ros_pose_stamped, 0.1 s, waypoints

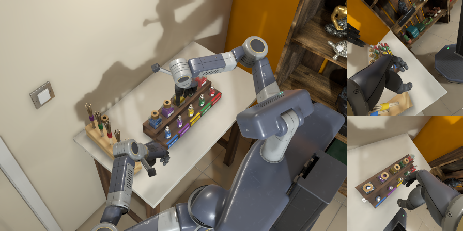R 479 -160 241, -7 22 -97, 31 -92 -23, 47, tips 15 16 124, 24 78 125, 6 77 126, -10 41 66, -21 39 59. L 384 90 144, 0 1 -100, 18 98 1, 41, tips 15 -19 124, 24 -75 125, 6 -75 125, -10 -41 66, -21 -39 60. Base. Camera -93 585 1382, 38 -46 -80, -76 -65 1
right_pose: {position: {x: 0.4792, y: -0.1602, z: 0.2409}, orientation: {x: -0.980, y: -0.160, z: 0.019, w: 0.114}}
right_gripper: {position: 0.0469}
right_thumb: {thumb_x: 0.0147, thumb_y: 0.0156, thumb_z: 0.1243}
right_index: {index_x: 0.0240, index_y: 0.0778, index_z: 0.1254}
right_middle: {middle_x: 0.0064, middle_y: 0.0774, middle_z: 0.1256}
right_ring: {ring_x: -0.0103, ring_y: 0.0407, ring_z: 0.0661}
right_little: {little_x: -0.0212, little_y: 0.0393, little_z: 0.0595}
left_pose: {position: {x: 0.3844, y: 0.0904, z: 0.1436}, orientation: {x: -0.088, y: -0.996, z: -0.003, w: 0.000}}
left_gripper: {position: 0.0410}
left_thumb: {thumb_x: 0.0147, thumb_y: -0.0189, thumb_z: 0.1244}
left_index: {index_x: 0.0240, index_y: -0.0749, index_z: 0.1254}
left_middle: {middle_x: 0.0063, middle_y: -0.0748, middle_z: 0.1253}
left_ring: {ring_x: -0.0099, ring_y: -0.0407, ring_z: 0.0664}
left_little: {little_x: -0.0214, little_y: -0.0388, little_z: 0.0597}
base: {forward: 0.0000, left: 0.0000, turn_left: 0.000}

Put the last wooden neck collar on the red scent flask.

right_pose: {position: {x: 0.4792, y: -0.1452, z: 0.2433}, orientation: {x: -0.981, y: -0.160, z: 0.019, w: 0.109}}
right_thumb: {thumb_x: 0.0144, thumb_y: 0.0164, thumb_z: 0.1245}
right_index: {index_x: 0.0239, index_y: 0.0786, index_z: 0.1246}
right_ring: {ring_x: -0.0103, ring_y: 0.0407, ring_z: 0.0662}
right_little: {little_x: -0.0214, little_y: 0.0394, little_z: 0.0586}
left_pose: {position: {x: 0.3846, y: 0.1038, z: 0.1421}, orientation: {x: -0.093, y: -0.996, z: 0.001, w: -0.001}}
left_gripper: {position: 0.0412}
left_thumb: {thumb_x: 0.0146, thumb_y: -0.0187, thumb_z: 0.1244}
left_index: {index_x: 0.0232, index_y: -0.0742, index_z: 0.1253}
left_middle: {middle_x: 0.0063, middle_y: -0.0739, middle_z: 0.1252}
left_little: {little_x: -0.0212, little_y: -0.0388, little_z: 0.0597}
base: {forward: 0.0216, left: 0.0543, turn_left: 0.000}
